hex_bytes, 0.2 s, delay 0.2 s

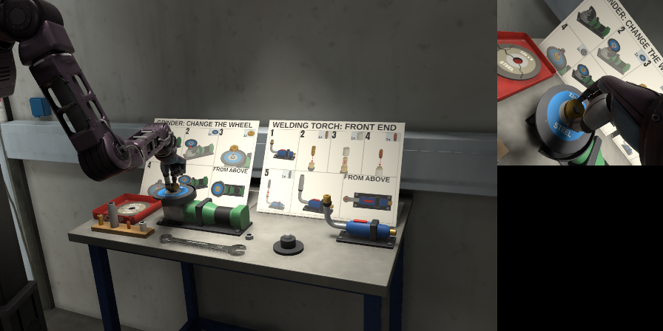R -262 428 1283, 0 100 0, 17 0 99, 22, tips 13 15 105, 13 62 105, 5 38 53, -8 35 47, -18 34 43. Base. Camera 550, -2 29 96, 100 7 0

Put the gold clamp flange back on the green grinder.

7FE802809800800800E93800800800800800800800800800800800800800800800800800800
